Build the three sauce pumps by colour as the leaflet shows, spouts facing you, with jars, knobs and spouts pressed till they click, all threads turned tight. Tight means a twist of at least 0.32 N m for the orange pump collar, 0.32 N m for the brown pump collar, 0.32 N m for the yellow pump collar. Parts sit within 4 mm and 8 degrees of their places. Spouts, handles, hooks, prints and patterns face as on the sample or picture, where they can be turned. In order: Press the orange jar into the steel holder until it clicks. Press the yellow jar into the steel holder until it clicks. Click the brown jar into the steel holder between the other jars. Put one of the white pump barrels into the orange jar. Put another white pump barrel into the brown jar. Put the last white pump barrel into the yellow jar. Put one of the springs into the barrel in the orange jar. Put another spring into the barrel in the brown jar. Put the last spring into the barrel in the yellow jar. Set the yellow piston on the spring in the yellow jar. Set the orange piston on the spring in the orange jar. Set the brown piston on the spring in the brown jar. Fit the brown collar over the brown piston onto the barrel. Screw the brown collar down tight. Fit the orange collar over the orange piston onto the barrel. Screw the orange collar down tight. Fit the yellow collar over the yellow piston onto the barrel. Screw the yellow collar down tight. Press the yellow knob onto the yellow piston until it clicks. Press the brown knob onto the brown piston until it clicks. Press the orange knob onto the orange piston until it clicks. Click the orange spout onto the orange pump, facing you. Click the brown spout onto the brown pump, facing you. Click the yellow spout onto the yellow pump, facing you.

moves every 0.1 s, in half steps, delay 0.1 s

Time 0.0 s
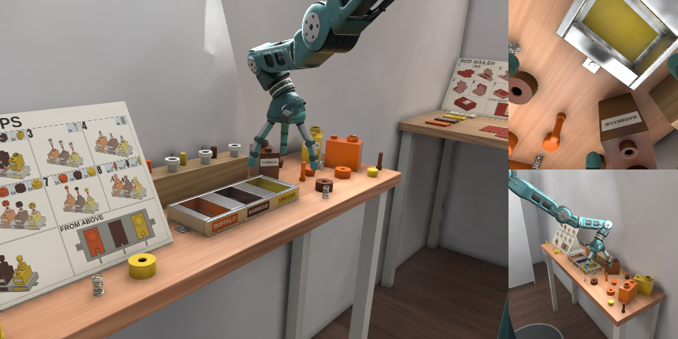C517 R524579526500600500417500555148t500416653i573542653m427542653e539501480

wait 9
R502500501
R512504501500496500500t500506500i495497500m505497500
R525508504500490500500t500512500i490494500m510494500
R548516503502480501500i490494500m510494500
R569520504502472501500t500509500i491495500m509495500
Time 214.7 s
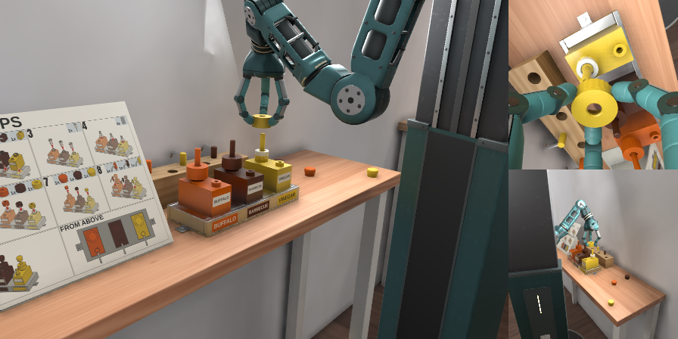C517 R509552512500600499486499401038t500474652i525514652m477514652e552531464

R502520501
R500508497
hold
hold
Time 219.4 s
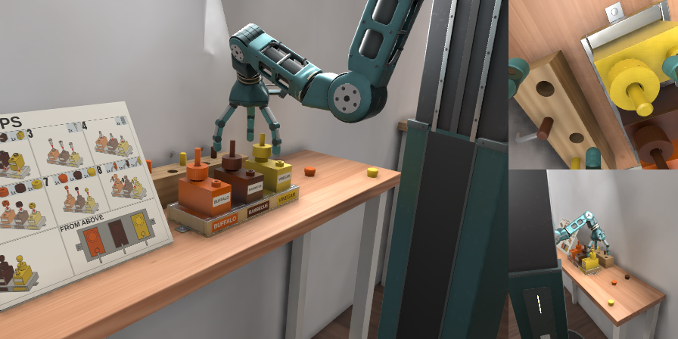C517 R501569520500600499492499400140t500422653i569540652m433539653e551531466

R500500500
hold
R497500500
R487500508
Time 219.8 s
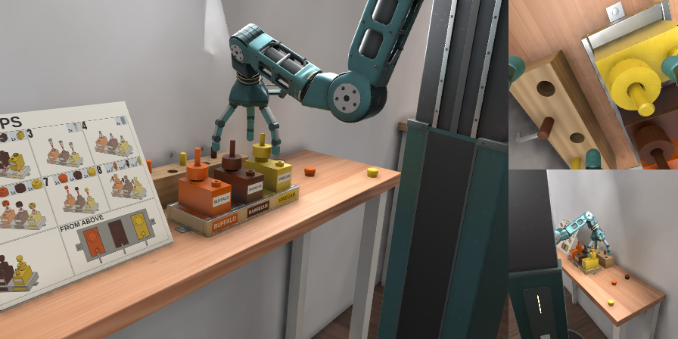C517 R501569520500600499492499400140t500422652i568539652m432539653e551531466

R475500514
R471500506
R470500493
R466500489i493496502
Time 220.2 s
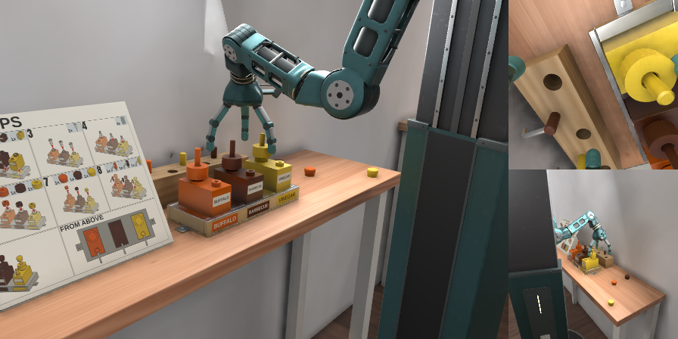C517 R497569521500600499492499400145t500422652i574543650m432539653e548530468

R462498494i491495503
R462498507i489494504
R464500518i487493505
R473498530i486492505
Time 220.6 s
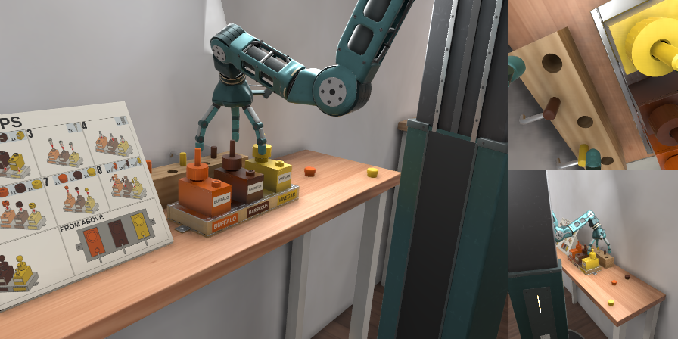C517 R491570520500600499491499400146t500422652i575544649m432539653e544528469

R481498538i485491505
R496500542i488493504
R507502538
R516500529i503502499
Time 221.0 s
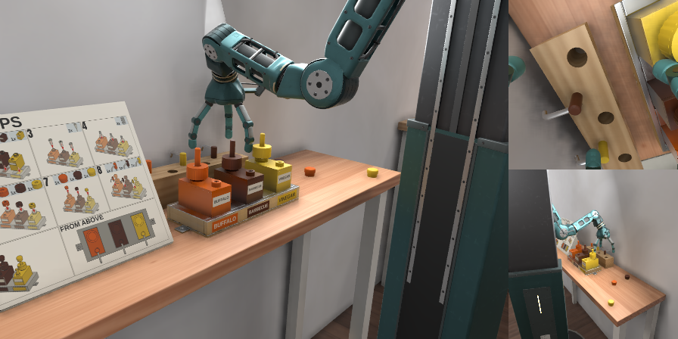C517 R487570527500600499491499400135t500422653i561535655m432539653e539526473

R520500523i507504498
R526500515i508504498
R530502507
R533502499i506503498
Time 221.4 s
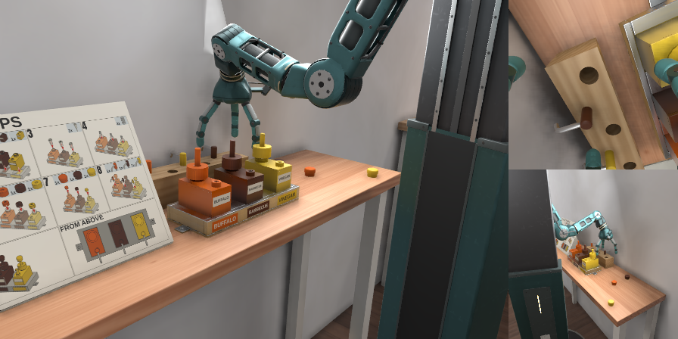C517 R492569531500600500492500400136t500422653i563536654m432539653e541526475

R533502489i508505497
R531500478i510506497
R524502468i512507496
R513502460i513508496
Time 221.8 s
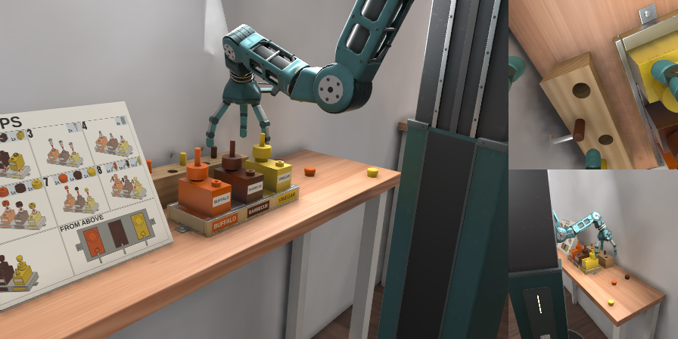C517 R497570530499600500493500400135t500422653i561535655m432539653e545528472

R502502454i513508495
R487500453i509505496
R476498462i503502498
R471500476i499500500
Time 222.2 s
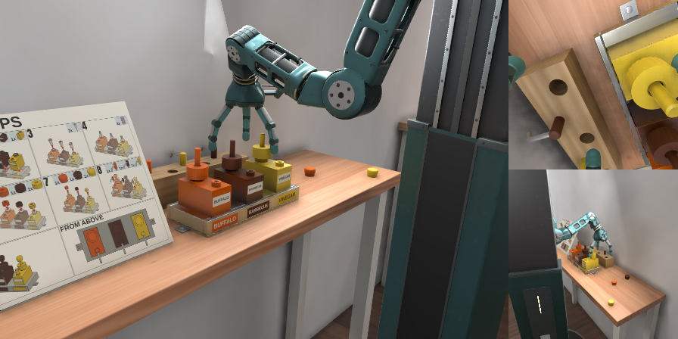C517 R498570523499600500493500400146t500422653i576544649m432539653e549530468

R471502488i496498501
R468500499i494497502
R468500506i492495503
R468498516i489494505
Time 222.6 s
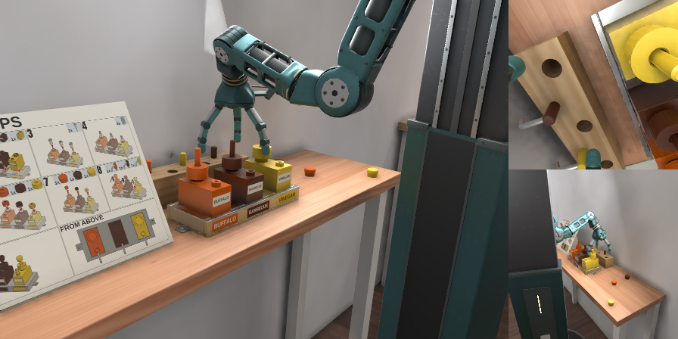C517 R492570520500600499492499400148t500422652i578545648m432539653e545529468

R471498526i486492506
R481498536i484491507
R492500544i483490506
R509502544i487492504
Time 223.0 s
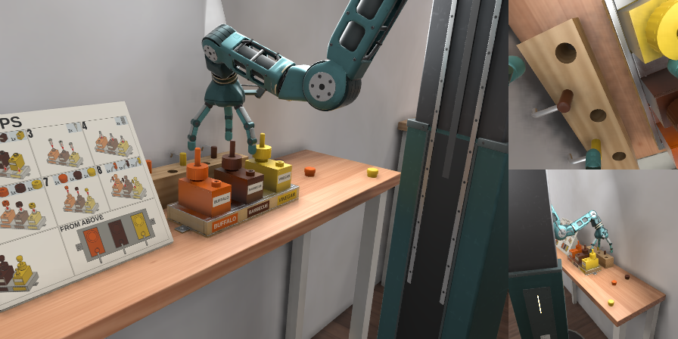C517 R487570523500600499489499401142t500422652i570541652m432539653e540527471

R519504539
R524500525i503501499
R526500515i507504498
R529500504
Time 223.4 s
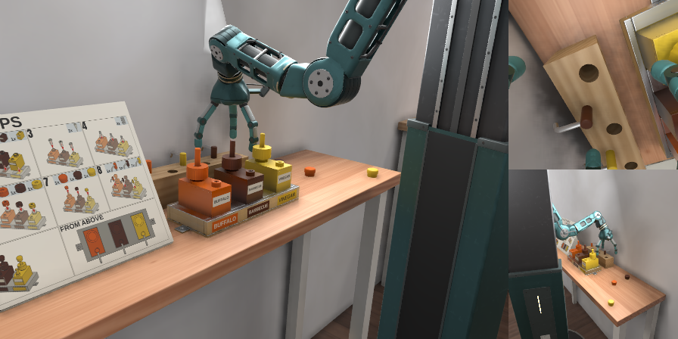C517 R491570531500600499491499400135t500422653i562536654m432539653e540526475

R531500498i506503499
R531502488i507504498
R531502478i510506497
R527502468i512507496
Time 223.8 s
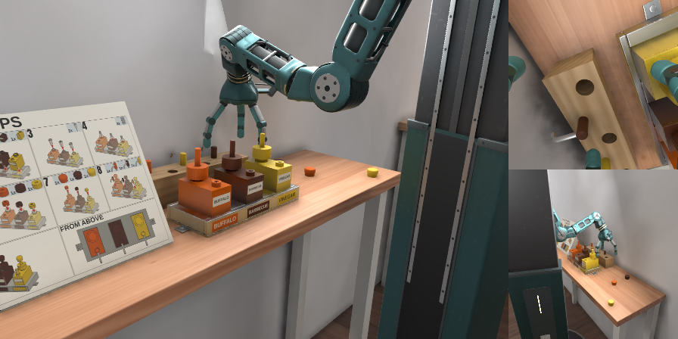C517 R496570531500600500492500400134t500422653i560535655m432539653e544528473

R517502460i514508496
R502502454i515508495
R487500453i511506496
R486498472
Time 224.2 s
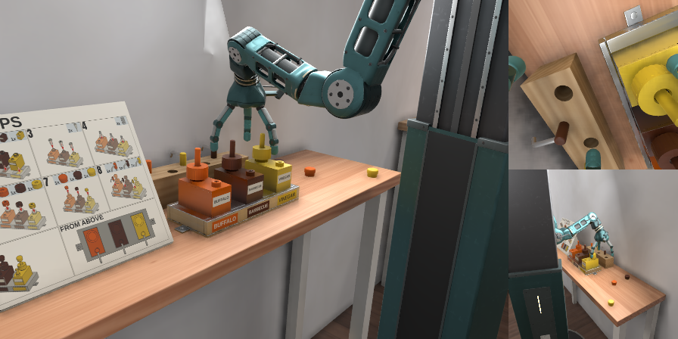C517 R499570525500600500493500400144t500422653i574542651m432539653e549530469

Ri499500500
Ri496498502
Ri494496502
Ri492495503
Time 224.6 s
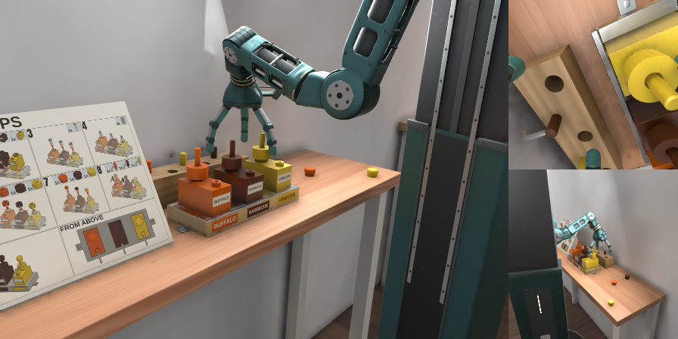C517 R498570522500600499492499400147t500422652i576544649m432539653e548530468

Ri491495503
R492500497i491495503
R483500490i490494503
R472500487i489494504
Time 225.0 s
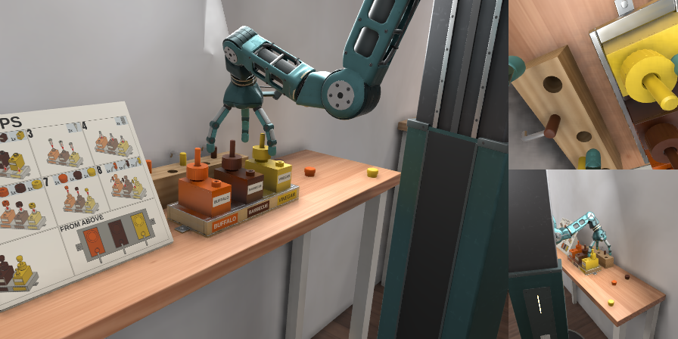C517 R498570522500600499492499400145t500422652i574543650m432539653e548530468

R466498492i488493504
R462498501i487493504
R462498511i486492505
R466498522i484491505
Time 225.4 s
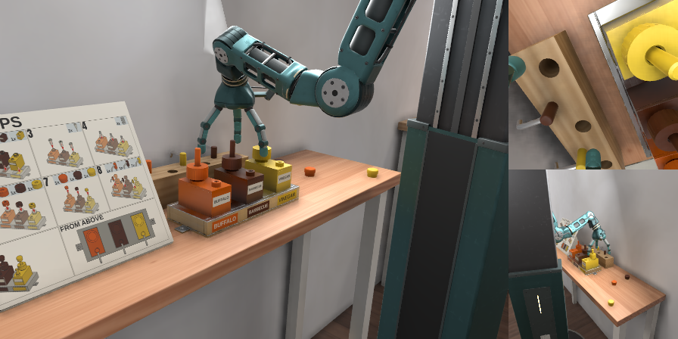C517 R492571519500600499491499400144t500422653i573542650m432539653e545529468

R475498534i484491505
R487500538i486492504
R497500538i493496502
R505498531i505503499
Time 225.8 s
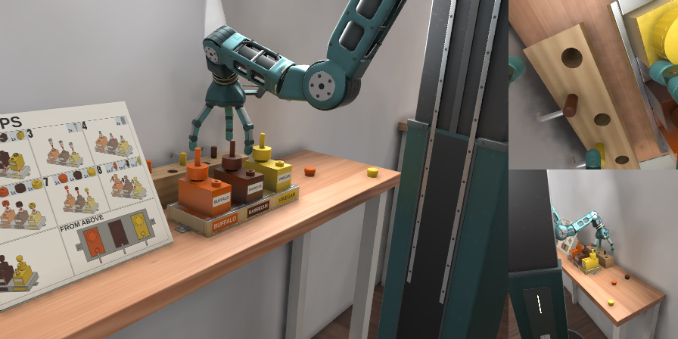C517 R487571525500600499491499400132t500422653i558533655m432539653e540527472

R512498527i510506497
R520500520
R525500516
R528502509i504503499
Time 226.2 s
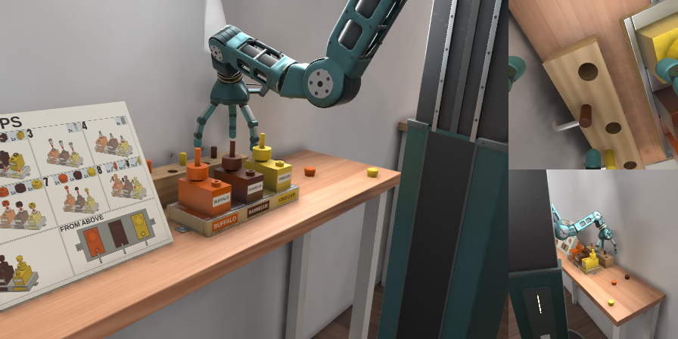C517 R490570531500600499492499400137t500422653i564537654m432539653e540526474

R533502499i506503498
R533500489i507504498
R530500480i508505497
R524500471i510506497
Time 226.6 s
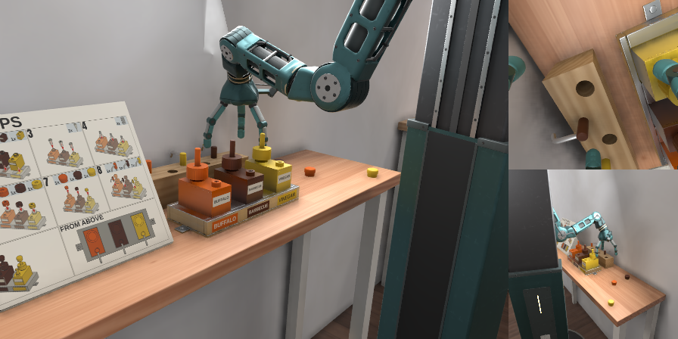C517 R496570531499600500492500400135t500422652i562536654m432539653e544528473

R516500462i512507496
R504500458i513507496
R489500454i510506496
R480498463
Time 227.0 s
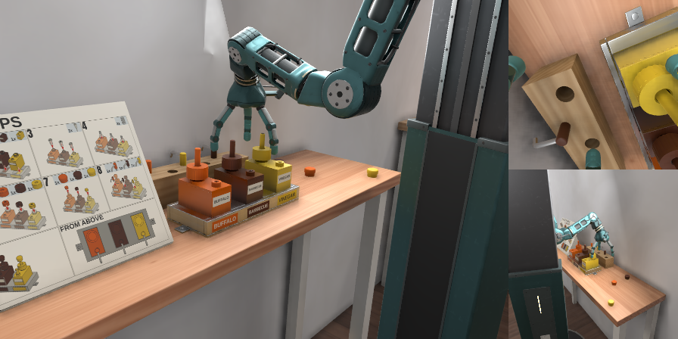C517 R499570524500600500493500400145t500422652i574543650m432539653e549530468

R474500471i500500499
R472500484i497498501
R469500495i495497502
R468498503i493496503
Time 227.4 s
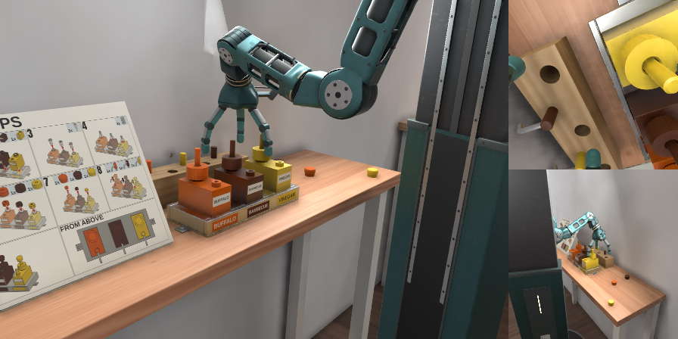C517 R494571520500600500492500400147t500422652i576544649m432539653e547530468

R468498509i491495504
R470498517i488493505
R474498528i486492506
R484498538i484491506
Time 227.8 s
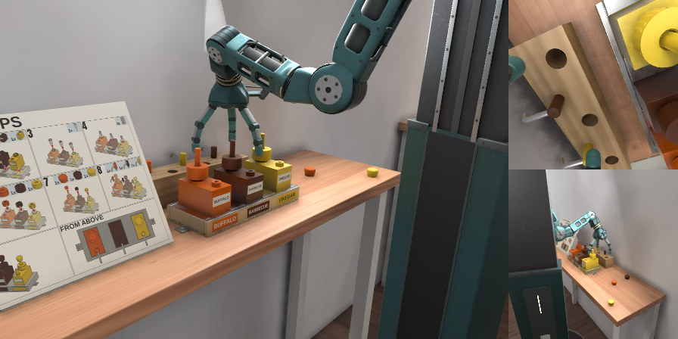C517 R489570521500600499491499400147t500422652i576544649m432539653e542528470

R498500543i485492505
R512502541i490494503
R518500533i499499500
R522498521i505503499
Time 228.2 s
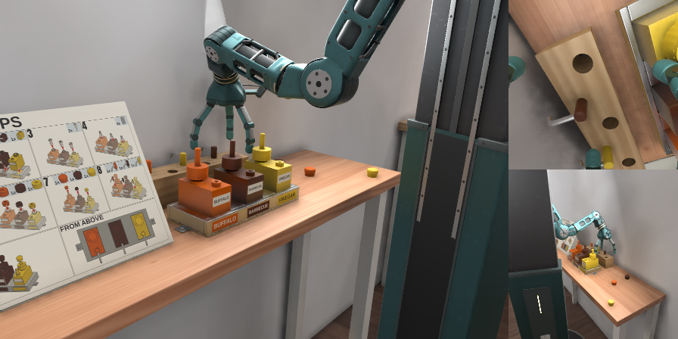C517 R488571529500600499491499400135t500422653i561535655m432539653e539526474

R525498514i507504498
R523496510
R517490510i506503498
R514484505i506504498
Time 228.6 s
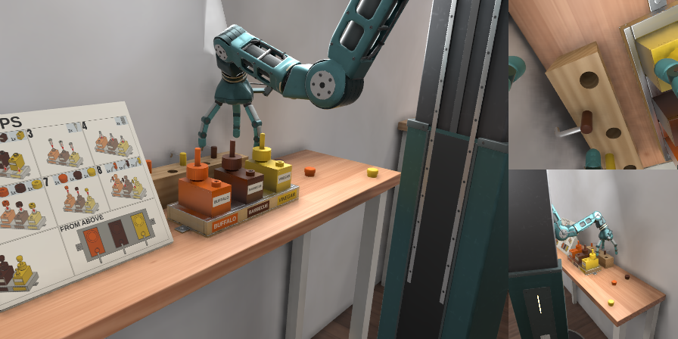C517 R492570532500600500492500400137t500422653i564537654m432539653e542526475

R514482501i506503498
R520488493i502501499
R528494483
R526498475i499499500
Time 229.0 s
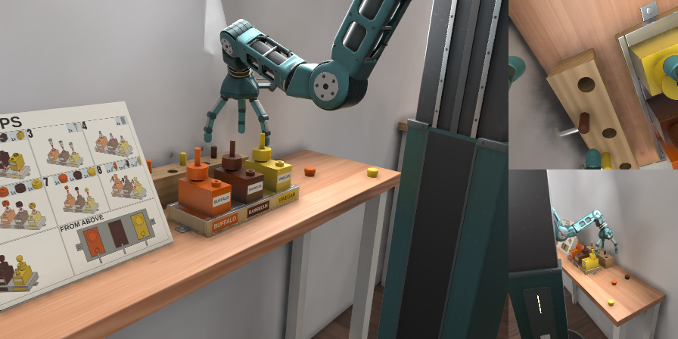C517 R496567531500600499492499400141t500422652i569540652m432539653e543527474

R519500467
R510500463
R499500462
R493500470
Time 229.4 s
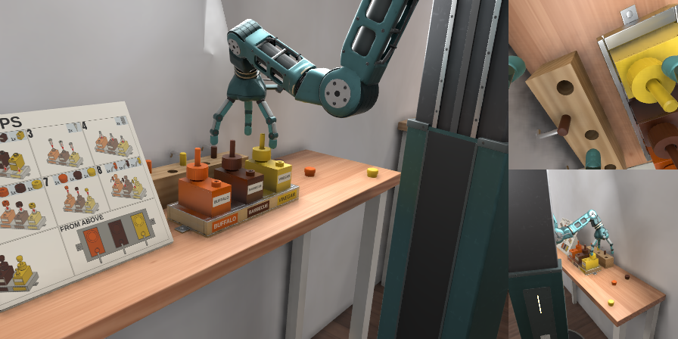C517 R500567525500600500492500400140t500422652i568539652m432539653e548529470

R494500485
hold
hold
hold
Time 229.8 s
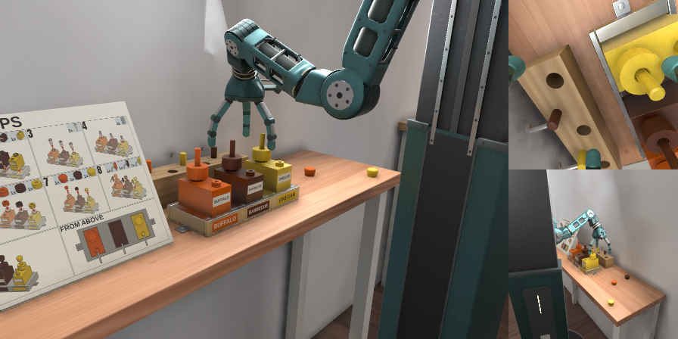C517 R499567522500600500492500400140t500422652i568539652m432539653e548530468

R500500500
R502500497t500503500i497498500m502499500
R517500488t500508500i492495500m507496500
R530500477500498500500t500512500i489493500m510494500
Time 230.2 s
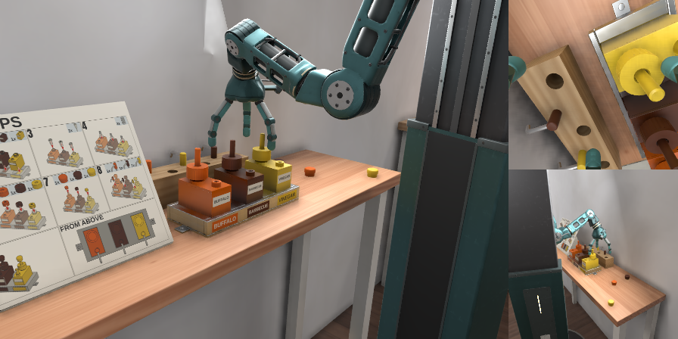C517 R499567522500600500492499400137t500423653i567538652m433539653e548530468

R531500475500488500500i489494500m510494500
R524500478500476500500t500507500i489494500m510494500
R522502481500468500500t500504500i489493500m510494500
R519504484500466500500t500505500i489494500m510494500
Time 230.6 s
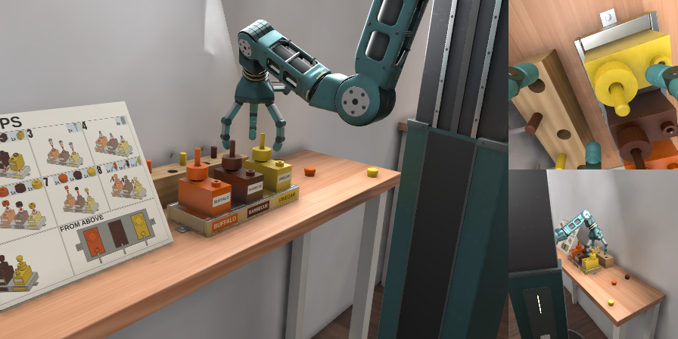C517 R505567517500600500503500400110t500435653i553531652m446531653e554532464

R520508487500466500500t500506500i489494500m510494500
R517512490500466500500t500508500i489494500m510494500
R516514492500468500500t500509500i489494500m510494500
R511514496500468500500t500509500i490494500m510494500
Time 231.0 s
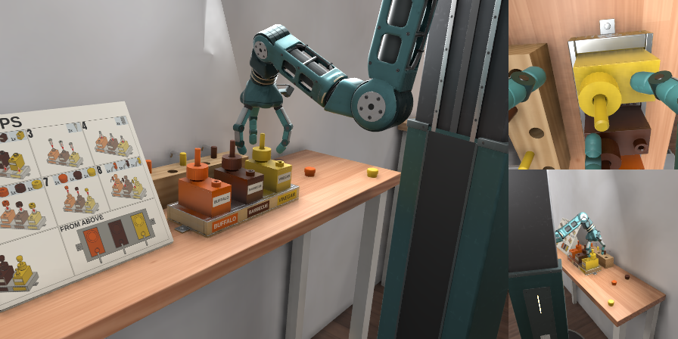C517 R508569515500600500527500404086t500442653i541523652m457525653e561533459

R507512498500466500500t500509500i491495500m510494500
R502510501500466500500t500510500i496498500m505497500
R500506500500468500500t500512500i496498500m505497500
R500502500500470500500t500512500m504498500
